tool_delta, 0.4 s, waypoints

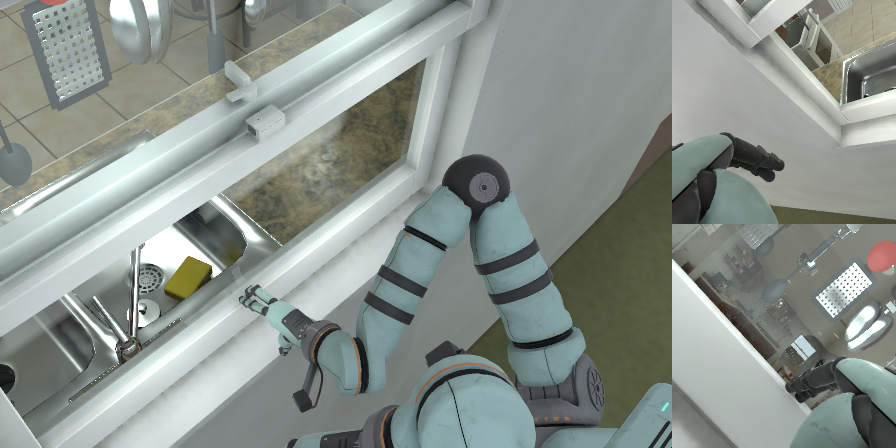R -50 970 566, -38 85 38, -60 -53 59, 81, tips 13 -11 103, 18 91 103, 3 93 104. L 26 647 216, 0 100 0, 100 0 1, 81, tips 13 10 103, 18 -89 104, 3 -89 105. Camera 2188, 5 78 62, 100 -6 0

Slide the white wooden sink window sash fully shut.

R500485526504500500490t500500500i500489503m501485502 L501498500
